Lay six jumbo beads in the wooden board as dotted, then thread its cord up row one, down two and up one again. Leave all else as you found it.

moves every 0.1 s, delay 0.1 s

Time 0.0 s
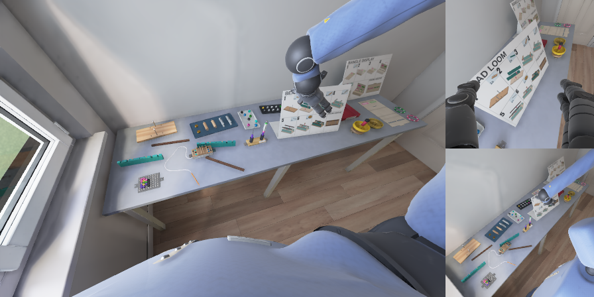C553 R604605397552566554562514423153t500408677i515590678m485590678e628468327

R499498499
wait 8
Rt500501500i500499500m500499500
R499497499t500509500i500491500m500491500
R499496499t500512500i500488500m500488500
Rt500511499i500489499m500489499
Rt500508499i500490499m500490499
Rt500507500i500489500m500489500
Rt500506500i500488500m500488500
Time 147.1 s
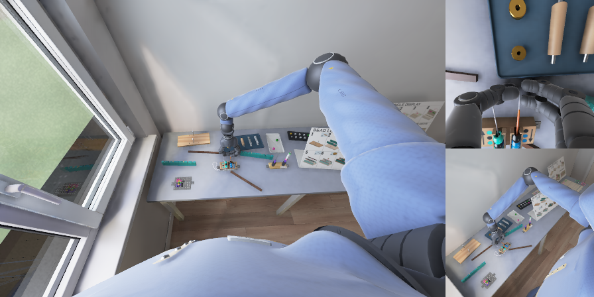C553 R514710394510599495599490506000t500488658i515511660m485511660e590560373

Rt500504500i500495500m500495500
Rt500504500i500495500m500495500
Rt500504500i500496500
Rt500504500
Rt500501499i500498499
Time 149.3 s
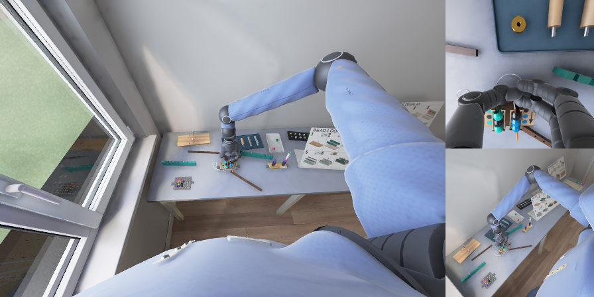C553 R515707384509600497599492506000t500493658i515503660m485502660e595559371

Rt500494500i500508500m500509500
Rt500489500i500513499m500514500
Rt500488502i500512501m500514501
Rt500493501
Rm500504500
Rm500501500
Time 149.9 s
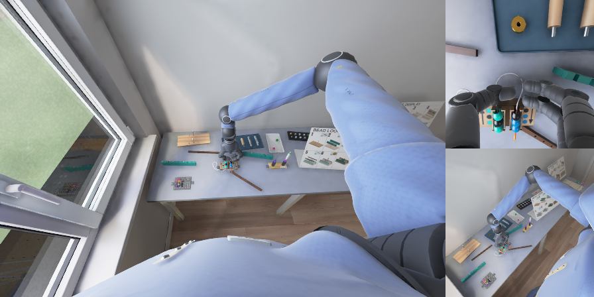C553 R515707384509600497599492506013t500481659i515516660m485517660e595559371

Ri500501500
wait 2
R499493499
R498486500
R498478499
R499474495
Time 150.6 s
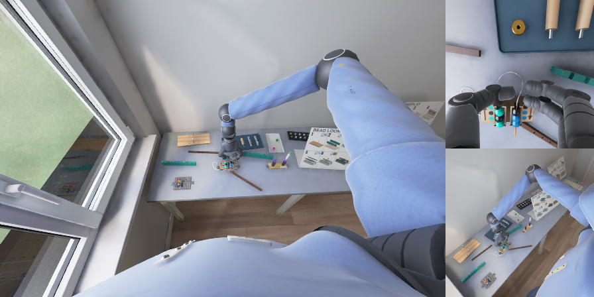C553 R515704384509600497599492506015t500481659i515518660m485518660e595557371

R499478483501500498500
R499487468502500496500e494491502
R498494460502500495500
R498497458502500495500
R498501461501500496500
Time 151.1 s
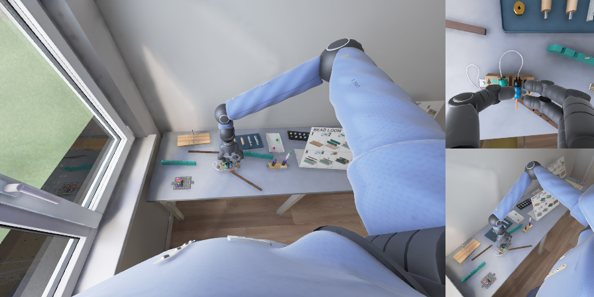C553 R515695371513599500599487505015t500481659i515518660m485518660e594550372

R499504467501500497500
R499506477500500498500
R500506485
R500503493
hold
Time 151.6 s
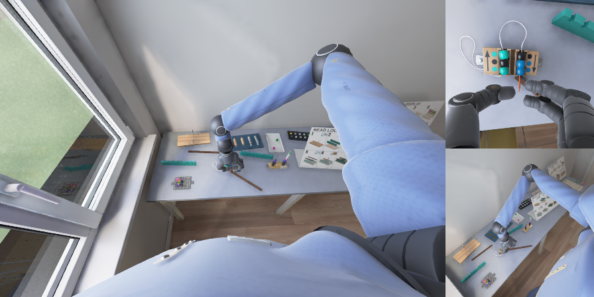C553 R515698358517599501598483505015t500481659i515518660m485518660e589554373

hold
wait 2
R500502499
R500506499501500499500
R501508499
R501507499e498504500
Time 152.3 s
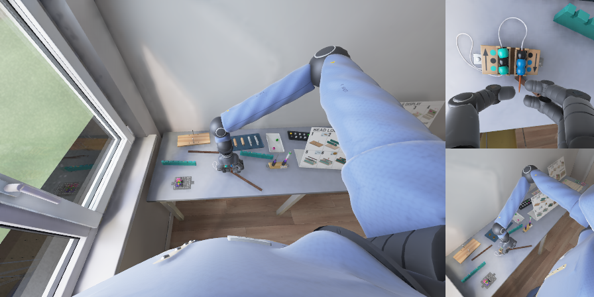C553 R515700358518598501598482505015t500481659i515518660m485518660e588555373

R501506499
R500504499
R500503499
hold
hold
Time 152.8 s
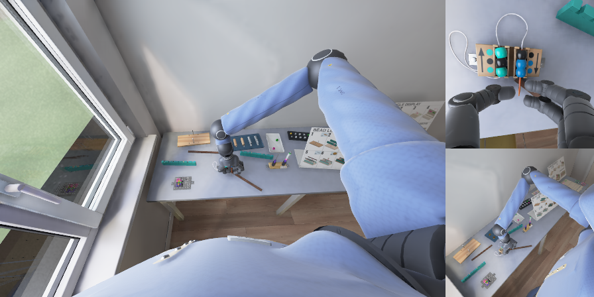C553 R516704358518598501598482505015t500481659i515518660m485518660e588558373

hold
R499498499t500506500i500495500m500495500
hold
Ri500494500m500495500
Rt500504500i500494500m500495500
Rt500504500i500494500m500495500
Rm500495500
